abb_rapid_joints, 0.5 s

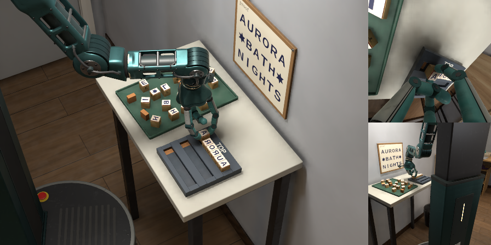R joints 5 20 72 16 -100 63, 503 -54 51, 16 -34 -93, 37 -85 38, 32, tips 0 30 107, 19 11 156, -19 11 156. Torso joints 791. Base. Camera 391 -1190 1357, 4 67 -74, 100 -8 -2
MoveAbsJ [4.9,20.0,72.0,16.1,-99.9,62.5], vmax, fine, tool0;
g_MoveTo 32.1;
Set_thumb [0.0,29.8,106.6];
Set_index [18.7,10.8,156.2];
Set_middle [-18.7,10.8,155.8];
Set_torso [791.3];
Set_base [0.0,0.0,0.0];

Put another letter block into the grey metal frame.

MoveAbsJ [5.0,20.3,69.1,15.5,-97.2,61.6], vmax, fine, tool0;
g_MoveTo 17.5;
Set_index [6.5,3.2,151.2];
Set_middle [-5.6,3.3,150.4];
